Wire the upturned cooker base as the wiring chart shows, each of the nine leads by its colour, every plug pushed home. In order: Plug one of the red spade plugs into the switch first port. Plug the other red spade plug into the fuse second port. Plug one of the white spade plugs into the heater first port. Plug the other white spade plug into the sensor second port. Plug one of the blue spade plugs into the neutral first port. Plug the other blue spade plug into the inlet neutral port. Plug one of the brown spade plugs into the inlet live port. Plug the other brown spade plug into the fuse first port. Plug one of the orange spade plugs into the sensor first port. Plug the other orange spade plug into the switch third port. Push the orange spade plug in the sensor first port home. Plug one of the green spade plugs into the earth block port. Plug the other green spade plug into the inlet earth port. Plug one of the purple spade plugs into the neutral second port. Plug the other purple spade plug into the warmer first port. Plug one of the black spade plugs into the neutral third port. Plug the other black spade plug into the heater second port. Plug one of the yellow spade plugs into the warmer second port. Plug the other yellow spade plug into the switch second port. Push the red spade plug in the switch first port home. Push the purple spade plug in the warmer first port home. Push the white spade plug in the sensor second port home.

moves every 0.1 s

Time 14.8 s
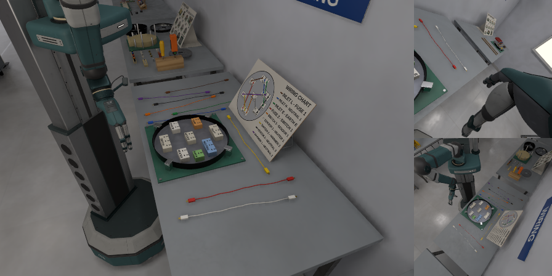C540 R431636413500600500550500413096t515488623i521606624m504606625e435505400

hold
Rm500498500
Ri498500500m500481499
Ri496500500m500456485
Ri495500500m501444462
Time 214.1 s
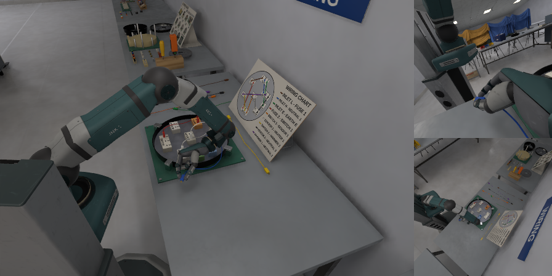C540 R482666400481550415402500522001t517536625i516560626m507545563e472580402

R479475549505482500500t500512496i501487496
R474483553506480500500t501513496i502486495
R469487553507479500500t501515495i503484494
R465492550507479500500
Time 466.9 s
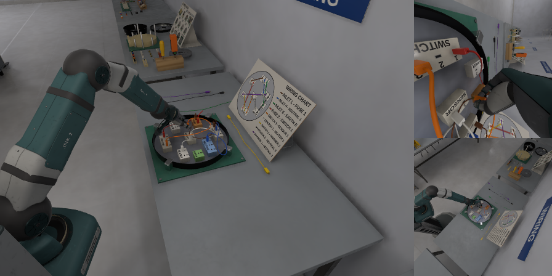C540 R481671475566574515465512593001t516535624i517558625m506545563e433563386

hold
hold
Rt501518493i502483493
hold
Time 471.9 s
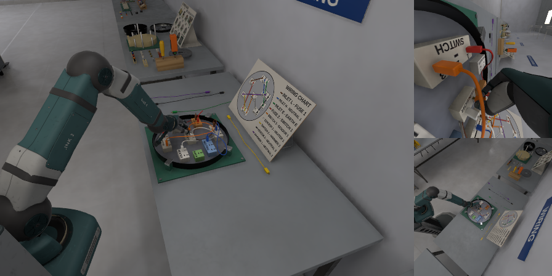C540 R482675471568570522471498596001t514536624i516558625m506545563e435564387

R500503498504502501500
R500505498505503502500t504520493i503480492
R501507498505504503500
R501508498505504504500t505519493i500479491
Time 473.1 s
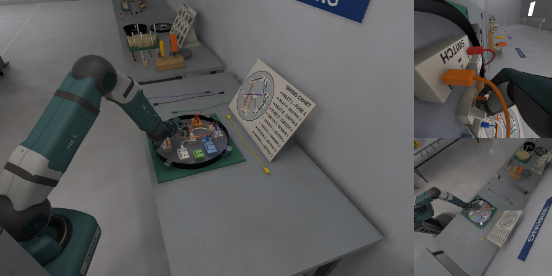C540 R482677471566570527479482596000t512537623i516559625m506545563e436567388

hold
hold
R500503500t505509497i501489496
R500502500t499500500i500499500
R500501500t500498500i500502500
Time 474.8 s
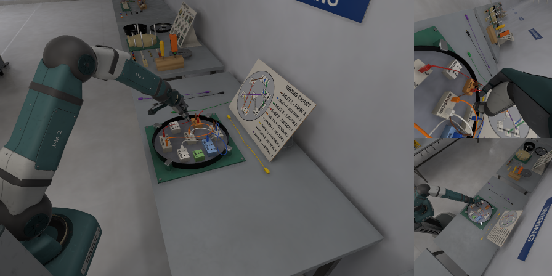C540 R482654471544590503494500600007t515532624i516563625m506544570e431553377

R504498500m500500502
Rm500500502
Rm500500502
Rm500500502
Rm500500502
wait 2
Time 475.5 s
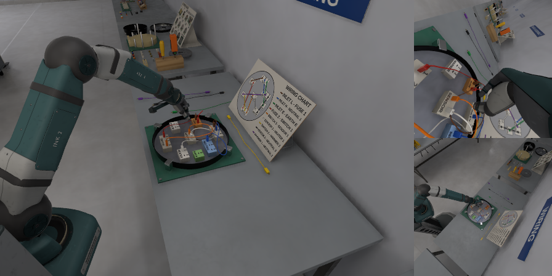C540 R483654471543590502495501600007t515532624i516563625m507544574e432553377

R499499500 B503500501
B513500506
B527500514
B541501523
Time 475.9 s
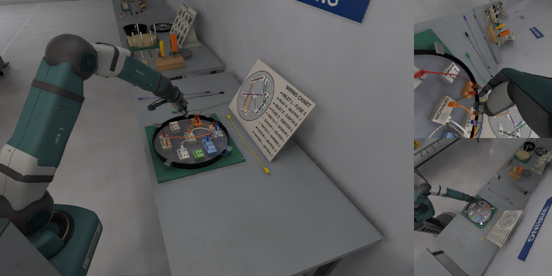C540 R480653477543590503493500600007t515532624i516563625m507544574e431553383

B552501529
R499501501 B560502532
B564502534
B564502535
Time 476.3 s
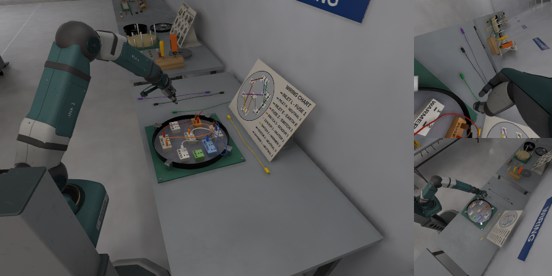C540 R463654507543590507484500599007t515532624i516563625m507544574e423553408

B560502531
B552501527
B541501521
R501499499 B527501515
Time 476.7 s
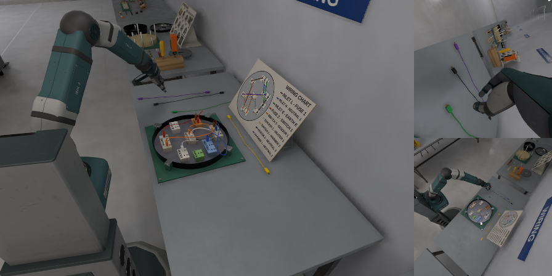C540 R447654533542590510476501597007t515532624i516563625m507544574e415553431

R501498498 B513500508
hold
hold
hold
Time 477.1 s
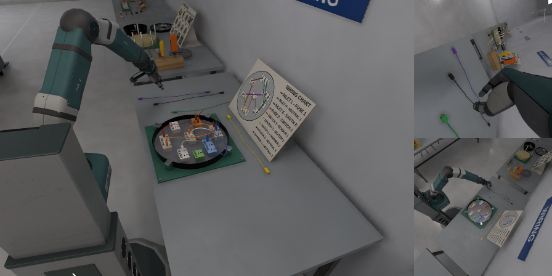C540 R445653536542590510475500597007t515532624i516563625m507544574e414553435

R499501501
hold
hold
hold
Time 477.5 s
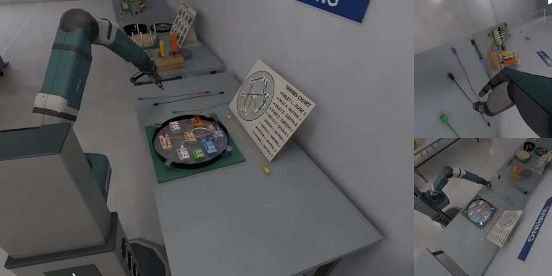C540 R445654536542590510475500597007t515532624i516563625m507544574e414553435

R506510497500501500500t500495500i499504500
R514522493500502500500
R522536489500504500500
R526545487501505500500
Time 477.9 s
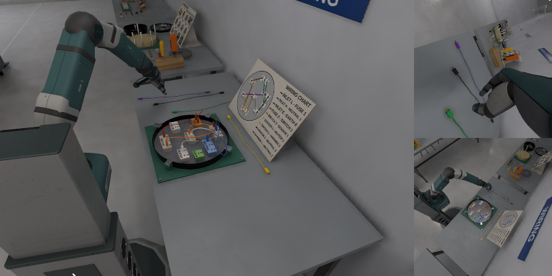C540 R449662534542590509478501598013t515527624i515566625m507544574e416556437

R522546489501504500500i500501500
R515542493
R508532497500501500500
R505522499
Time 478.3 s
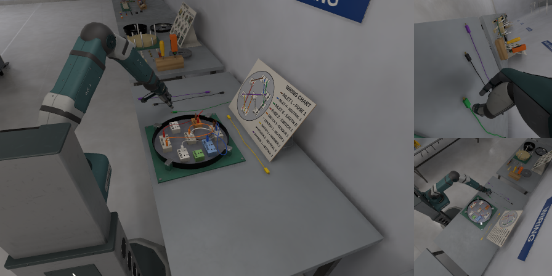C540 R456679531543590508482500598013t515527624i515567625m507544574e421565443

R503511500
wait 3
R500500500500500500500
hold
hold
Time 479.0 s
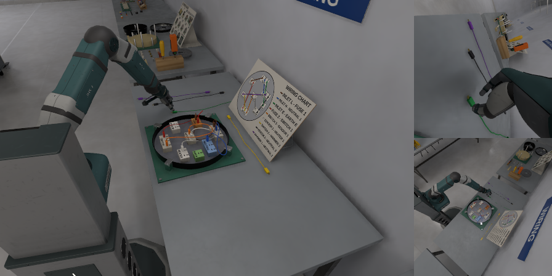C540 R457682531543590507483500598013t515527624i515567625m507544574e422567444

R503505501t501503500i501498500
R505510501500501500500t501510498i501491498m500500498
R506514501t501505499i500497499m499500500
R506515501t501511497i501490497m500500498
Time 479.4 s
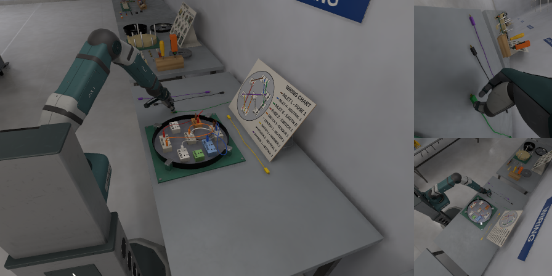C540 R459686531543590507484500599004t516533623i516561624m506544573e423569445

R504513501t499496501i499503501m500500502
R501510500t499495501
R500507499t500493502i499506502m500500502
R500505499500500500500t500495501
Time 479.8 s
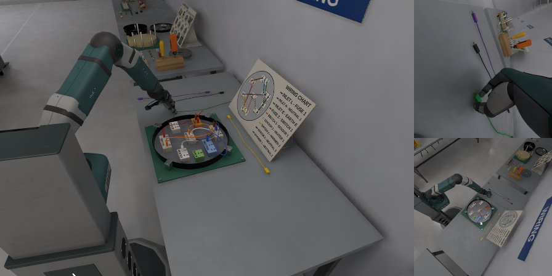C540 R459688531544590507484500599006t514532624i516561624m506544574e424572447

Rt501495501i499505501
Ri499506502
Rt501502501i500501502
Rt501503501i500499501
R500505500i500497501
Rt501506500i500495500
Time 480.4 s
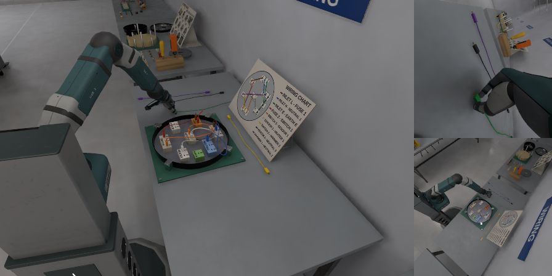C540 R459688531544590508484499599005t514532625i516560625m506544574e424572447

Rt501507499
Rt501504499i500498499
Rt501508497i501494497m500500498
Rt502511496i502489496m500500497
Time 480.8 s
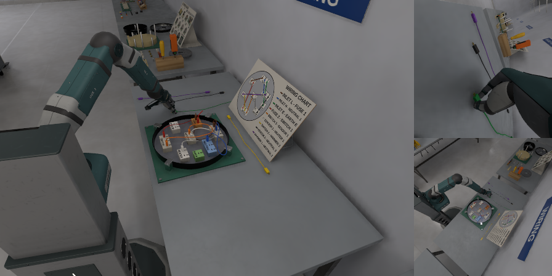C540 R459688532544590508484499599002t514534625i516559625m506544574e424572447

Rt502512496i502488496
Rm500500497
Rm500500497
Rm500500497
Rm500500497
hold
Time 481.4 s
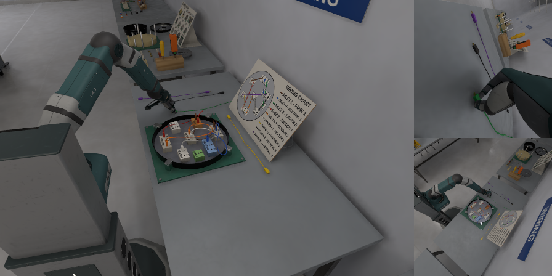C540 R459688532544590508484499599001t514535624i516558625m507544568e424572447

R500504499m500500497
R500501500
R498496500m500500497
R494490500499499501500
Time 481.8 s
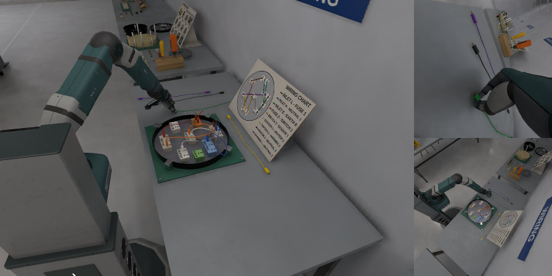C540 R459687532543590507484500599001t514535624i516558625m507544565e424572446

R482488500499497500500t501509497i502490496m500500497
R469491499499495500500t501505499i501493498m500501498
R460495498499494500500t501504499i501494498m500500499
R455499497499493500500t501505499i501495499m500500501
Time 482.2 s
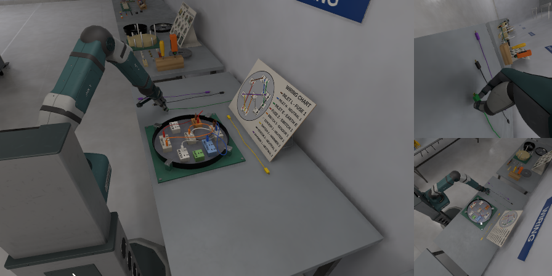C540 R446684531542590509476501597002t514534624i516558625m507545563e419567445

R453500495500492500500m500499502
R454501494500492500500
R459503494500493500500
R466507494500495501500
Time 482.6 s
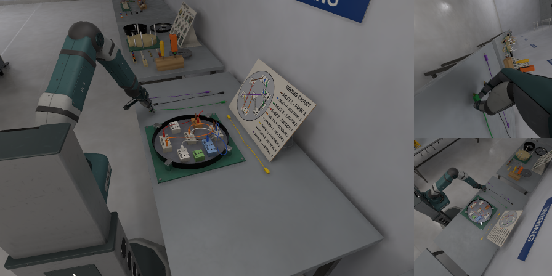C540 R429685529541590514466501594002t514534625i516558626m507544565e411564445

R479510496500497501500
R490511498
R497508500
hold
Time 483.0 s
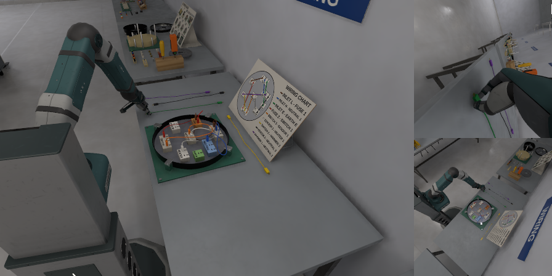C540 R425688528541590515465500594002t514534625i516557625m507544565e409565446

Rt501507498m500500501
Rt501508498i500494498
R500501500499500501500t502509497i501493497m500501499
R501501501498505505500i501493498
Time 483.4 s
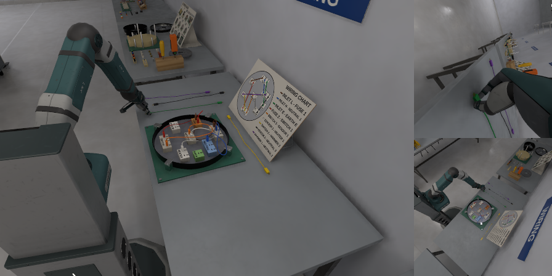C540 R425688528540591514465501594002t515534624i516557625m507544565e409565446

R502501501497511510500t501508498i501494498m500501498
R503502502497519517500t501507498
R504503502497526521500t501506498i501495498
R505503501498530523500t502506499i501496499m500499501
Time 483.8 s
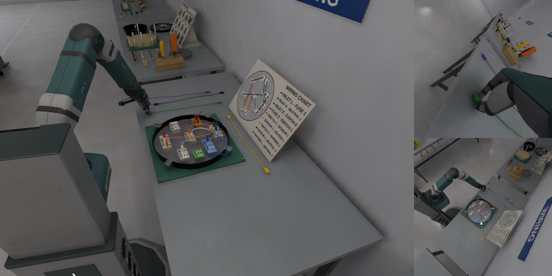C540 R425688529519598502494499600003t513533624i516557625m507545564e410566446

R505503500500531523500i500497499m500499502
R504503499503532523500t504506499
R504504498505532523500m500500502
R504504497508531522500t505504499
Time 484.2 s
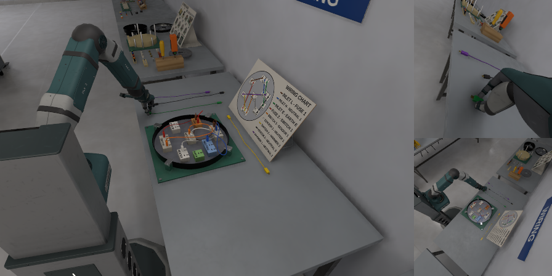C540 R425688529488599506538499593001t513535624i516558625m507544566e412566446

R504504497511530521500
R504505496514529521500m500500501
R504506496517528522500
R503507496520526521500t502503500
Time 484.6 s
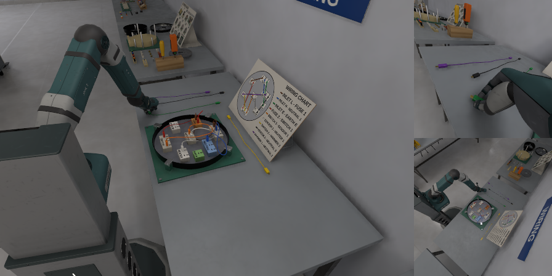C540 R426688528467588535571499570002t516535624i516559625m507544567e414566446

R504508497523523521500t500503500
R504508497526520520500t498503499
R505509497527517519500m500500501
R504508497524512515500
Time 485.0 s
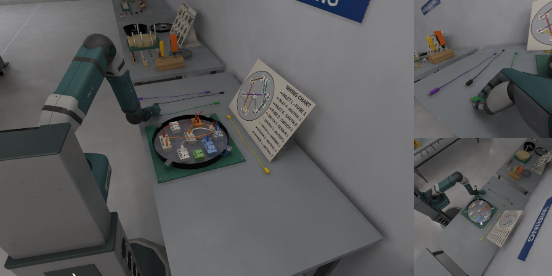C540 R427689529461558571588499548002t517533625i516558625m507544568e416575451

R503507497519508511500
R502505498511504506500
hold
hold
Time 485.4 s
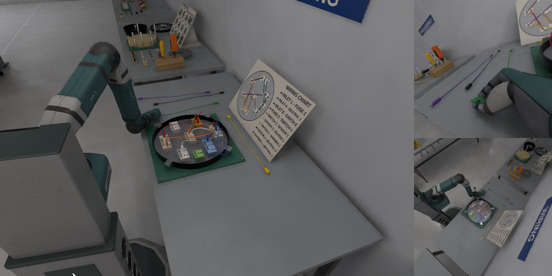C540 R427689528461545580590500544003t517533625i516557625m507544568e417582454

Rt497505499
Rt497507498i501495499
R501501500t497511497i502491497m500500499
R500499500t497516495i502487495m500500498
R500493500i502486495m500500497
R502484500m500500497
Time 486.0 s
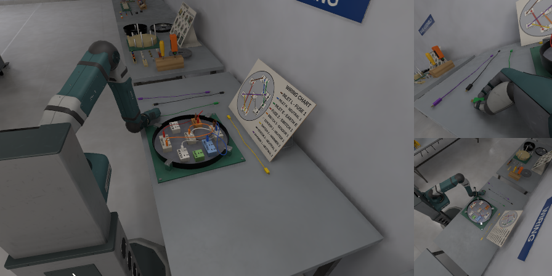C540 R427687528461545580590500544001t513535624i516557625m507544566e417581454

R506469502499501499500t500510497i501491497m500500497
R511457505t502506498i501494498m500501498
R518448507498502499500
R523445509496503498500m499500500
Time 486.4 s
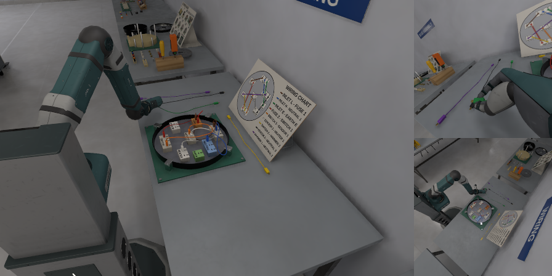C540 R432669531464548580591500542002t513534624i516557625m507545563e417568446

R526443509496503498500
R527442508496503498500
R527442508496503498500
R528442508496503498500
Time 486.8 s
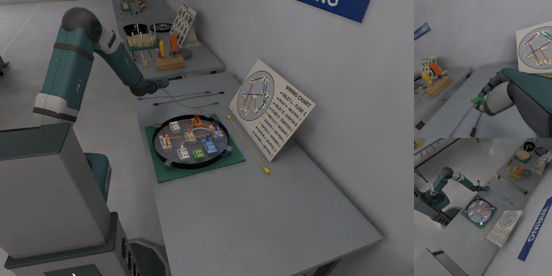C540 R443646534468553578593500538002t513534624i516557625m506545564e417552432

R529442507496503498500m500500501
R529443506496503498500
R530443506497503499500
R531444506497503499500
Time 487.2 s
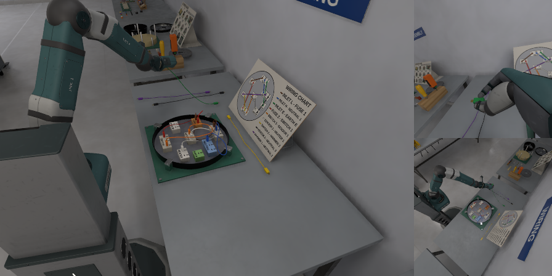C540 R455623537473558577594500534002t513534624i516557625m506545565e416543421

R534446508496503499500
R537449509496504499500
R540451510497504499500
R542452509498504499500
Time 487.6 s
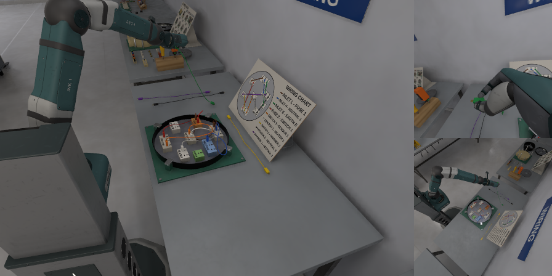C540 R470602541477562575596500529002t513534624i516558625m506545565e417541417

R543452508498504499500
R542453505497504499500
R536457495497504499500
R528461481497504500500t502507499
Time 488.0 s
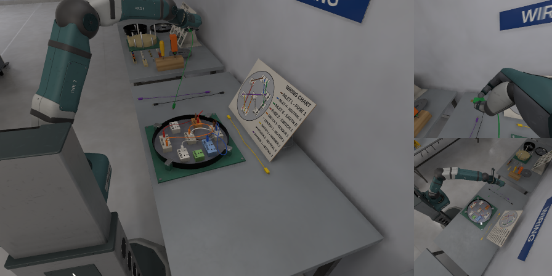C540 R486584541482565573597500524002t514534624i516558625m506545565e422544418

R515468461497505501500
R503474447497505501500
R496478439497505501500t501508498i501493498
R493479439497505502500t501509497i501492497m500500499
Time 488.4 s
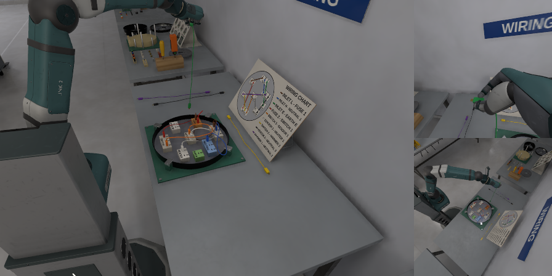C540 R487573519486568572599503517002t514534625i516558625m506545565e417536405

R491480440496505502500t501511497i501490497
R489480441496504502500t501512496i502488496
R486479441496504502500t501513496i502487496m500500499
R485479441496504502500t502514495i503486494
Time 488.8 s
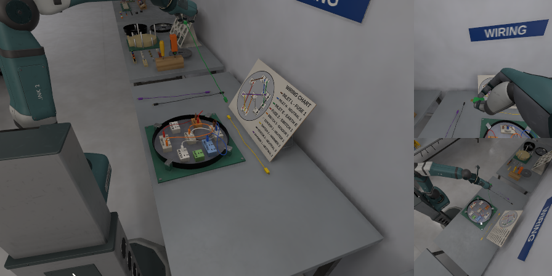C540 R482564495489570570599506510001t514535624i516557625m506545563e405530387

R483480443496504503500
R483481446496504503500
R484484456496503502500i501487495
R488489467497502502500
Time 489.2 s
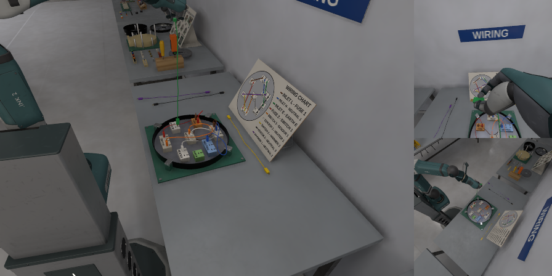C540 R476557475491573568600509504001t514535624i516557625m506545563e393530372

R494495483
hold
R501500500499500500500t502512496i502488496
Rt501507498i501493498
